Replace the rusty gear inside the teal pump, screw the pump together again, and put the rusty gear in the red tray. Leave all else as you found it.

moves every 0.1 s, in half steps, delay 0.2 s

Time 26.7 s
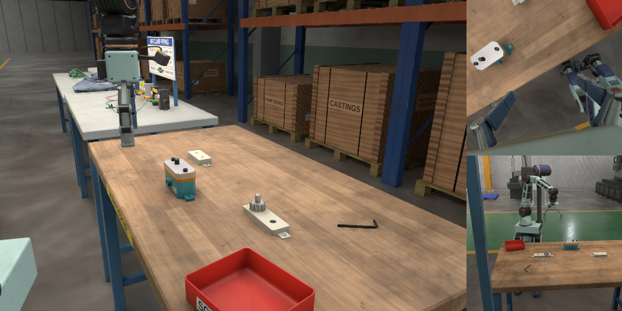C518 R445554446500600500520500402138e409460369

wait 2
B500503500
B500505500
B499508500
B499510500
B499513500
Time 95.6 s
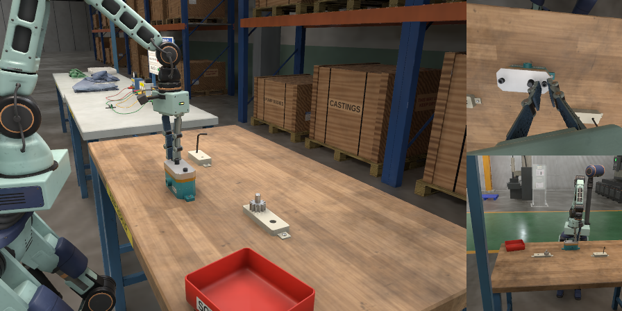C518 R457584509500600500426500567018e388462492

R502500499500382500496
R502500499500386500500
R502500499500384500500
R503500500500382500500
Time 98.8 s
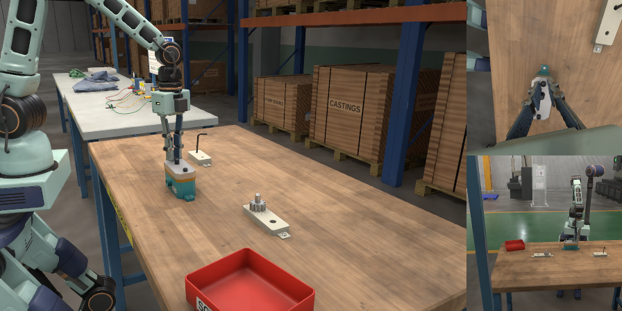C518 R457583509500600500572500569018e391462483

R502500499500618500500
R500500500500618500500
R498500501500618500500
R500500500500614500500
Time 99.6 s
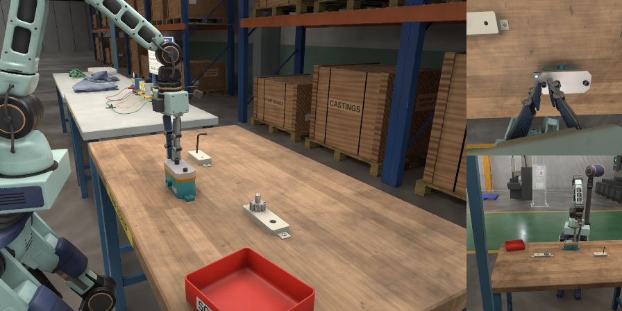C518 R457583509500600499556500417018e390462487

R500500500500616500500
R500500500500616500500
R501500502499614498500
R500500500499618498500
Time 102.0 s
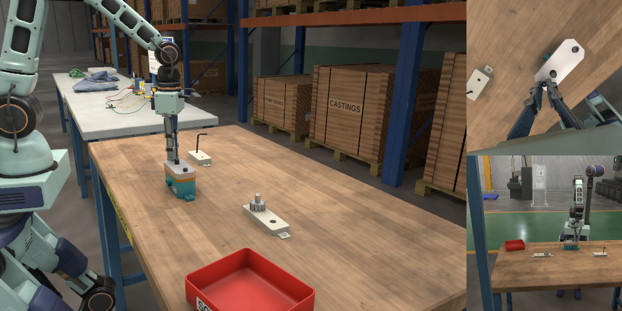C518 R456583509500600500498500400012e389462488

R506500501500382500500
R504500502500382500500
R504500502502384499500
R504500502503384500500
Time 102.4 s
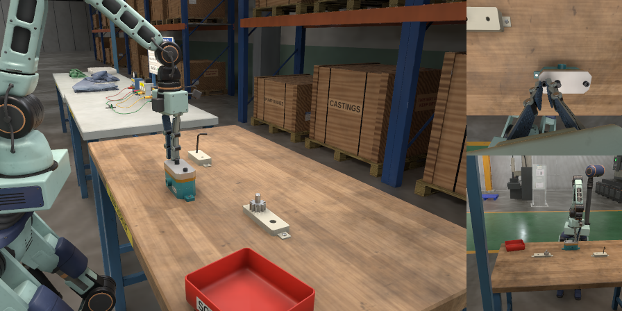C518 R456583509500600499576500435012e390462487

R504500502501384502500
R502500503500384500500
R502500503500384500500
R501500502500384500500
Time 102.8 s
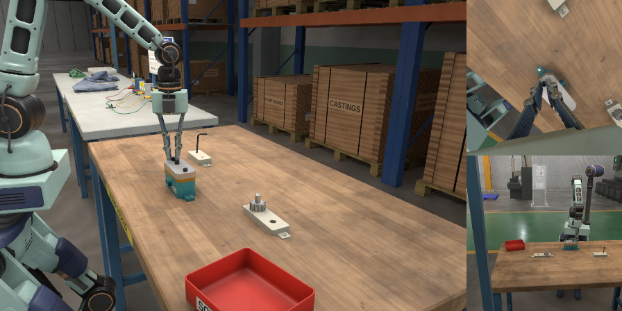C518 R457583509500600500599500516012e390462485

R501500502500384500500
R501500502500392500500
R501500502500432500500
hold
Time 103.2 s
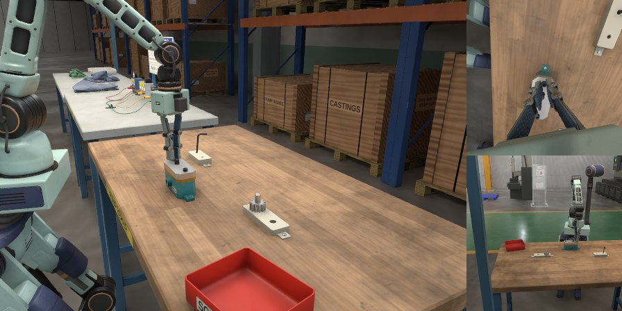C518 R457583509500600499551500586012e391462483

hold
R500500500
R500500500500508500510
R500500500500548500507
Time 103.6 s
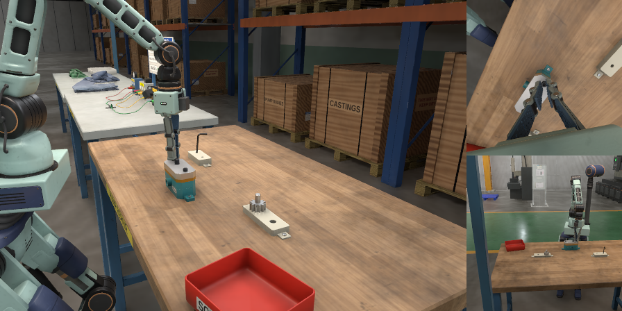C518 R457583509500600500523500597012e391462483

R500500500500592500500
R500500500500612500500
R500500500500616500500
R500500500500618500500
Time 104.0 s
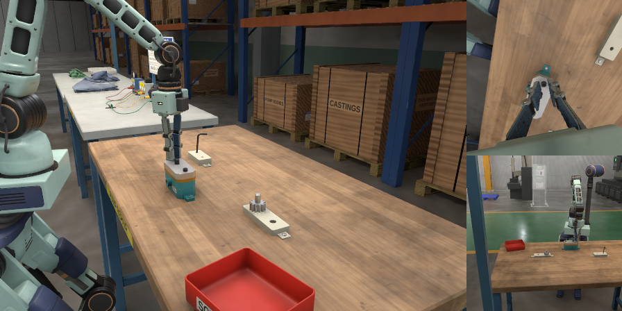C518 R457583509500600500555500583019e391462483

R500500500500614500500
R500500500499618498500
R500500500499618498500
R500500500500616500500
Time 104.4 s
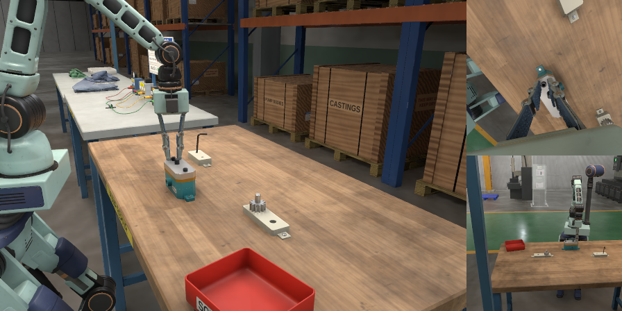C518 R457583509500600500599500512019e390462485

R500500500500614500500
R500500500500614500500
R498500501499616498500
R500500500499616498500
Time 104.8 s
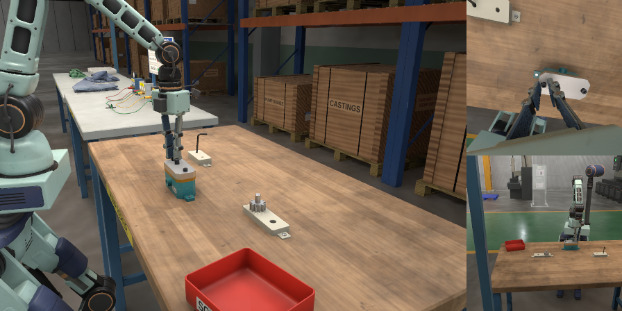C518 R457583509500600500572500431019e390462487

R500500500502618499500
R500500500502616499500
R500500500500616500500
R501500502500616500500
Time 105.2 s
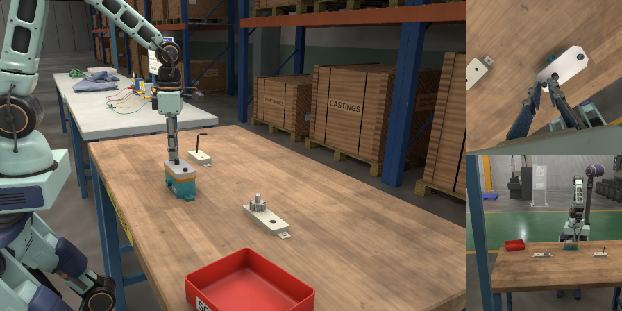C518 R457583509500600500494500400019e389462488

R500500500500616500500
R500500500499616498500
R500500500499614498500
R500500500500616500500
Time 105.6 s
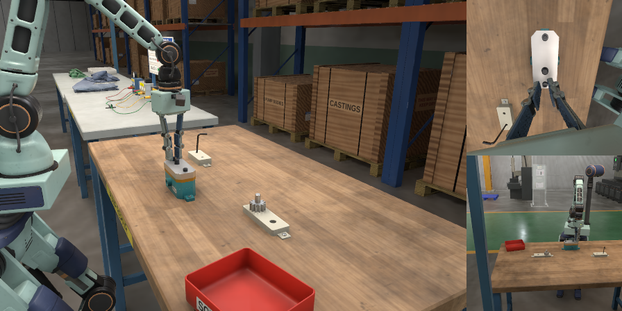C518 R457583509500600500419500441019e389462490

R500500500500616500500
R500500500500618500500
R500500500499598498490
R500500500500518500500
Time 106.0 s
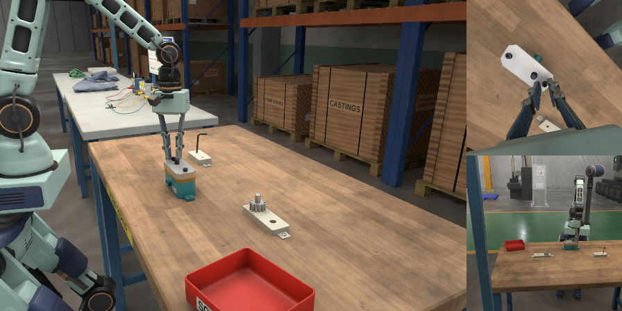C518 R457583509500600500403500524019e388462491

R500500500500432500500
R502500499500392500495
R502500499500384500500
R502500499500384500495
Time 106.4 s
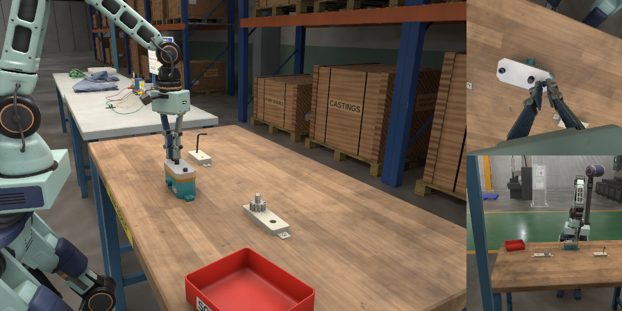C518 R457583509500600500408500539012e388462492

R502500499500382500500
R503500498501384502504
R503500498501382502500
R504500499500384500500
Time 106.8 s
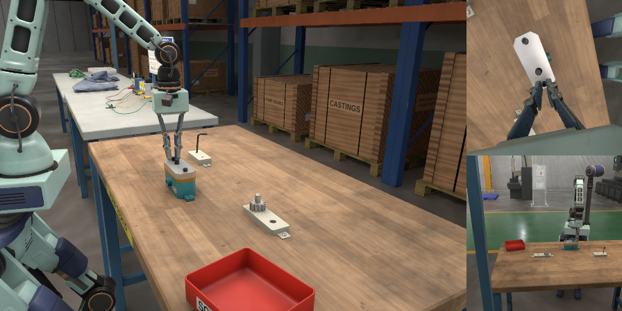C518 R457583509500600500410500456012e388462490

R504500499499384498500
R504500499500386500500
R504500499500384500500
R504500499500384500500
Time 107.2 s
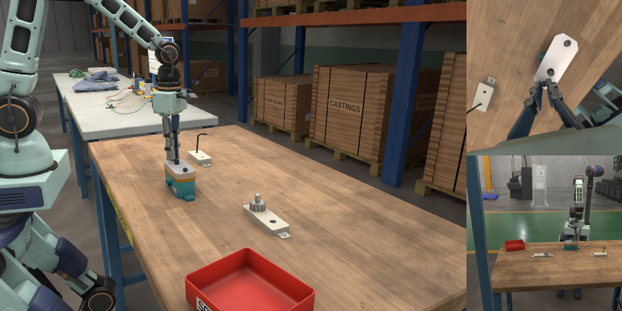C518 R456583509500600500477500403012e389462488

R506500501500384500500
R504500502500382500500
R504500502502384499500
R504500502502382499500
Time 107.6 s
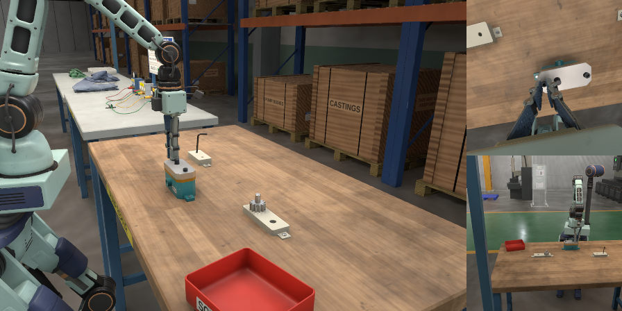C518 R457583509499600499560500420012e390462487

R504500502500382500500
R504500502500382500500
R503500500501384502500
R501500502501384502500
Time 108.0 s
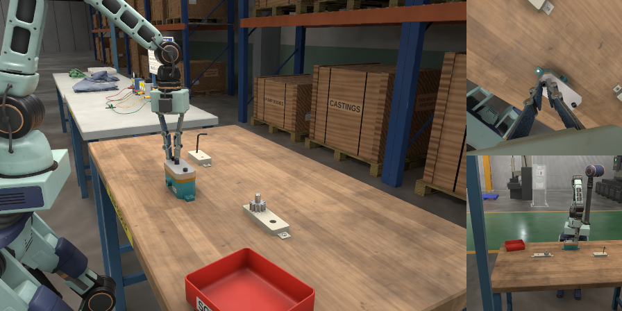C518 R457583509500600499600500494012e390462486

R501498502501384502500
R501496502500382500500
R500492500500392500500
R500494500500434500500e499500488
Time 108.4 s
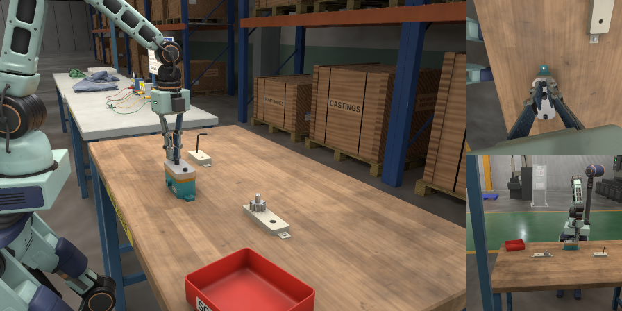C518 R457583509500600500569501572012e390462484

hold
R500500500500496500500
hold
R500500500500500500510
